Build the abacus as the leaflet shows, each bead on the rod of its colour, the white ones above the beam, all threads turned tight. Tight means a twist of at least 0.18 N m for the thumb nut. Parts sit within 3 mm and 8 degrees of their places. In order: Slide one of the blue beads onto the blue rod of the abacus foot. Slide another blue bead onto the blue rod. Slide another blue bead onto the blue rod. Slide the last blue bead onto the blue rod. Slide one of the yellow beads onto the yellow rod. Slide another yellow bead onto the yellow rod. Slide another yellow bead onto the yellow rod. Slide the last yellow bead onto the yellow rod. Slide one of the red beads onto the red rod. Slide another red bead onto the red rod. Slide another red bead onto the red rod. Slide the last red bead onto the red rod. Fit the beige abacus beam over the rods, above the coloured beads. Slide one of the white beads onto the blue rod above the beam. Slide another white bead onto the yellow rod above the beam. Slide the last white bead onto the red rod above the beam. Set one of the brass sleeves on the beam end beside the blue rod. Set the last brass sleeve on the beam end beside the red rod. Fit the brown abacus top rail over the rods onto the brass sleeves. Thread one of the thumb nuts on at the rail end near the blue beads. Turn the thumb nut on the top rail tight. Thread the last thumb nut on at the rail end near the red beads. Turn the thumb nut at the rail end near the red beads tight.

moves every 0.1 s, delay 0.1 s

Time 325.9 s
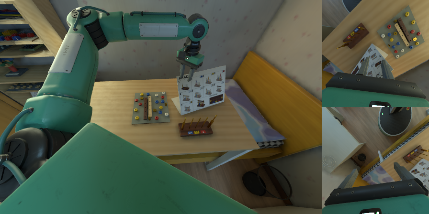C551 R630553254500600499411500546110e639516163 L532587367500600500431500572037e439531360 E527551

L472540518500512500500e477521501
L472540518500512500500
L472539518500512500500
L472540518500511500500
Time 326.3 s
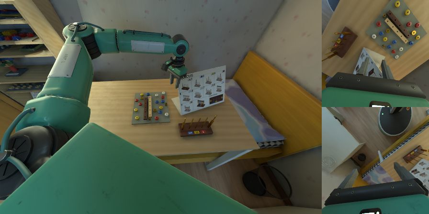C551 R630553254500600499411500546110e639516163 L520605376500600499445501584037e429541361 E527551

L472540518500511500500
L472540518501512500500e483518497
L473541517501512500500e486516497
L474541516500511500500e488517497
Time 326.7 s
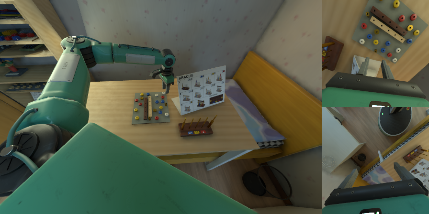C551 R630553254500600499411500546110e639516163 L508623384500600500461500592037e420550360 E527551

L476540515500509500500e491517498
L480537513500506500500
L485531510501503500500
L489525507501501500500
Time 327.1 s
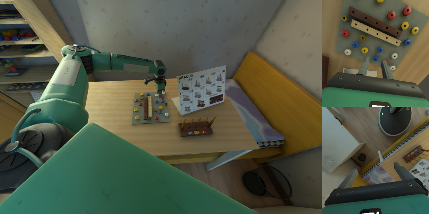C551 R630553254500600499411500546110e639516163 L498641391500600499474501597037e416558359 E527551

L493516504
L495509502
L498503500
L499501499
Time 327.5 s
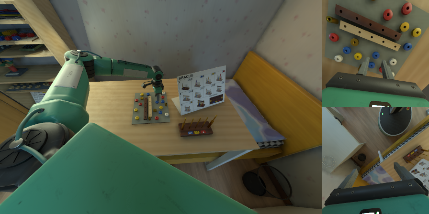C551 R630553254500600499411500546110e639516163 L495650394500600500475500597037e416562358 E527551

hold
hold
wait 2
L499498499
hold
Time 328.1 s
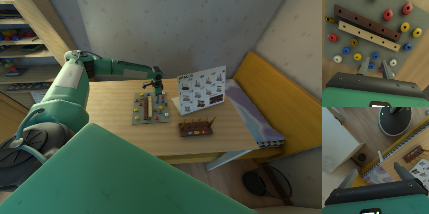C551 R630553254500600499411500546110e639516163 L495650393500600500475500597037e416562358 E527551

L499498499
hold
hold
hold
L499506499
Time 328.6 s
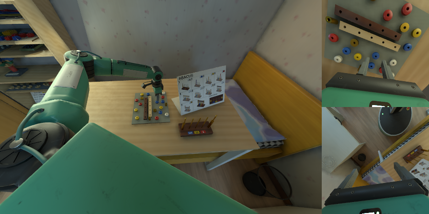C551 R630553254500600499411500546110e639516163 L495650393500600500475500597037e415562358 E527551

L499513500
L499519500
L499520500e508509502
L499517499e505505501
